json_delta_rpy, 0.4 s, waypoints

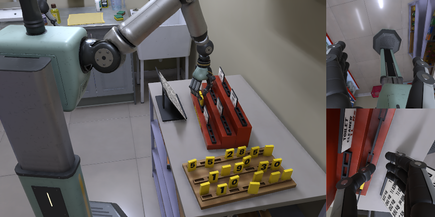R 331 -595 156, -8 0 -100, -55 84 4, 20, tips 0 -19 145, 23 18 147, 0 18 147, -23 18 147. L 380 151 433, 0 0 -100, 0 -100 0, 126, tips 0 76 145, 23 -74 147, 0 -74 147, -23 -74 147. Base. Camera -849 -524 890, 82 8 -57, 9 -100 0

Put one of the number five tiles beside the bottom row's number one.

{"right": {"position": {"x": -102.0, "y": 7.3, "z": -3.2}, "rotation": {"roll": 2.0, "pitch": -3.4, "yaw": 23.2}, "grip": 0.15, "thumb": {"thumb_x": 0.0, "thumb_y": 0.2, "thumb_z": 0.4}, "index": {"index_x": 0.0, "index_y": 0.6, "index_z": -0.3}, "middle": {"middle_x": 0.0, "middle_y": 0.7, "middle_z": -0.2}, "ring": {"ring_x": 0.0, "ring_y": 0.6, "ring_z": -0.3}}, "left": {"position": {"x": 1.0, "y": -1.0, "z": -0.2}, "rotation": {"roll": 0.0, "pitch": -0.1, "yaw": 0.0}}, "base": {"forward": 0.0, "left": -0.1, "turn_left": 0.0}}
